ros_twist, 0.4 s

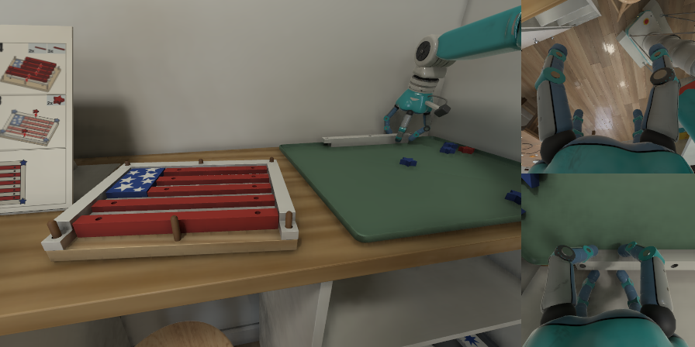R 423 -780 30, 20 -12 -97, 94 30 16, 42, tips 0 -28 122, 27 0 123, 0 28 123, -28 0 123. L 332 249 203, 0 0 -100, 0 -100 0, 126, tips 0 73 123, 73 0 123, 0 -73 123, -73 0 123. Base. Head -38 24. Camera 150 -57 201, 72 -56 -41, -62 -79 0

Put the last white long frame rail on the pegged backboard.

right_twist: {linear: {x: -0.001, y: 0.000, z: -0.001}, angular: {x: 0.00, y: 0.00, z: 0.00}}
right_gripper: {position: 0.030}
right_thumb: {thumb_x: 0.000, thumb_y: 0.009, thumb_z: 0.001}
right_index: {index_x: -0.015, index_y: 0.000, index_z: 0.000}
right_middle: {middle_x: 0.000, middle_y: -0.009, middle_z: 0.001}
right_ring: {ring_x: 0.006, ring_y: 0.000, ring_z: 0.001}
left_twist: {linear: {x: 0.000, y: 0.000, z: 0.000}, angular: {x: 0.00, y: 0.00, z: 0.00}}
left_gripper: {position: 0.126}
left_thumb: {thumb_x: 0.000, thumb_y: 0.000, thumb_z: 0.000}
left_index: {index_x: 0.000, index_y: 0.000, index_z: 0.000}
left_middle: {middle_x: 0.000, middle_y: 0.000, middle_z: 0.000}
left_ring: {ring_x: 0.000, ring_y: 0.000, ring_z: 0.000}
cmd_vel: {linear: {x: 0.000, y: 0.000}, angular: {z: 0.000}}
head: {pan: 0.00, tilt: 0.00}
